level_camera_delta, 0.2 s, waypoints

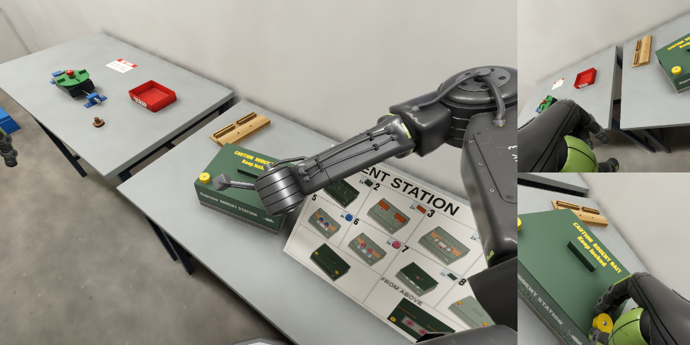R 36 508 343, 0 100 1, 17 -1 99, 16, tips 17 32 123, 24 60 124, 7 65 125, -10 43 56, -22 41 51. L -403 292 260, -1 100 0, -15 0 -99, 11, tips 15 -29 124, 15 -65 126, 6 -44 74, -10 -40 66, -21 -39 59. Base. Camera 625, 0 76 65, 100 0 0

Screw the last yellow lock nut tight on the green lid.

R504500502500529500485t504533485i497489496m499482492r500501500l500500500 L500500500500500500499t500500500i500500500m500500500r500500500l501500499 B500500500
